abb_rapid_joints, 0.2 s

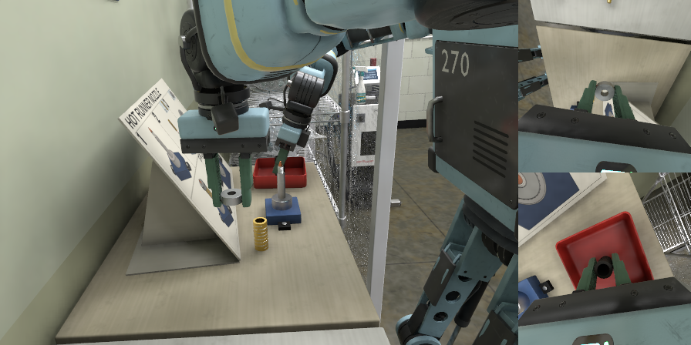R joints 83 55 -104 124 48 -74 93, 394 -256 32, 33 -9 -94, -26 -97 0, 27. L joints 105 30 -105 91 97 -79 142, 484 149 152, 0 0 -100, 99 -13 0, 30. Torso joints 519. Base. Camera 440 609 375, 1 -93 -38, -100 2 -6
T_ROB_R: MoveAbsJ [83.5,55.0,-103.9,123.5,48.0,-74.0,93.5], vmax, fine, tool0;
T_ROB_R: g_MoveTo 26.8;
T_ROB_L: MoveAbsJ [105.4,30.1,-105.4,91.1,97.0,-78.7,141.9], vmax, fine, tool0;
T_ROB_L: g_MoveTo 30.2;
Set_torso [518.8];
Set_base [0.0,0.0,0.0];

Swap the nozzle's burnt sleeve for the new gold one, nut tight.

T_ROB_R: MoveAbsJ [83.9,54.9,-104.6,123.4,48.0,-73.6,93.8], vmax, fine, tool0;
T_ROB_R: g_MoveTo 47.6;
T_ROB_L: g_MoveTo 0.0;
